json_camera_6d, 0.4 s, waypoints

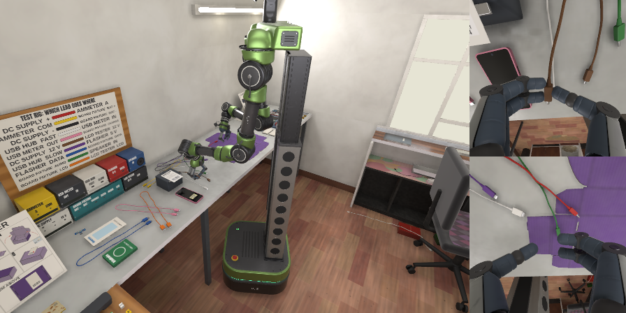R -73 -115 1847, 2 85 53, 46 -48 75, 27, tips 0 -22 129, 12 22 131, -12 22 131. L -226 129 1541, -4 88 46, 74 -29 61, 7, tips 0 14 128, 12 -11 130, -12 -11 131. Base. Camera 1757, 2 -86 -50
{"right": {"position": [-0.073, -0.115, 1.847], "rotation": [-0.889, -0.226, 0.397, 0.457, -0.476, 0.751], "gripper": 0.027, "thumb": [0.000, -0.022, 0.129], "index": [0.012, 0.022, 0.131], "middle": [-0.012, 0.022, 0.131]}, "left": {"position": [-0.226, 0.129, 1.541], "rotation": [-0.674, -0.366, 0.642, 0.738, -0.289, 0.610], "gripper": 0.007, "thumb": [0.000, 0.014, 0.128], "index": [0.012, -0.011, 0.130], "middle": [-0.012, -0.011, 0.131]}, "base": [0.000, 0.000, 0.000]}

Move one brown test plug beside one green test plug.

{"right": {"position": [-0.074, -0.115, 1.847], "rotation": [-0.889, -0.226, 0.397, 0.457, -0.476, 0.751], "gripper": 0.027, "thumb": [0.000, -0.022, 0.129], "index": [0.012, 0.022, 0.130], "middle": [-0.012, 0.022, 0.131]}, "left": {"position": [-0.243, 0.008, 1.549], "rotation": [-0.775, -0.318, 0.546, 0.631, -0.346, 0.695], "gripper": 0.000, "thumb": [0.000, 0.009, 0.126], "index": [0.012, -0.007, 0.128], "middle": [-0.012, -0.006, 0.129]}, "base": [0.000, 0.000, 0.000]}
